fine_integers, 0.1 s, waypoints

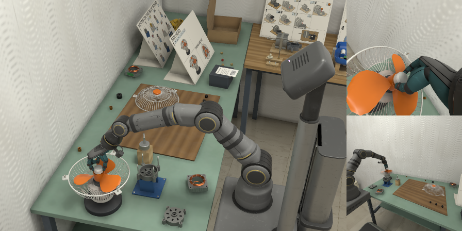R 636 71 183, -1 0 -100, 96 27 -1, 14, tips 12 21 104, 12 58 105, 5 36 56. Base. Camera 58 1155 1297, 21 -78 -59, -97 -25 -1
63629,7069,18320,-18985,-24935,47,1412,1238,2058,10394,1195,5833,10492,546,3627,5636,0,0,0

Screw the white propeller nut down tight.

63583,6999,18304,-23024,-21278,40,26,1450,3761,9892,1522,3919,9900,542,3626,5533,-7,78,-1
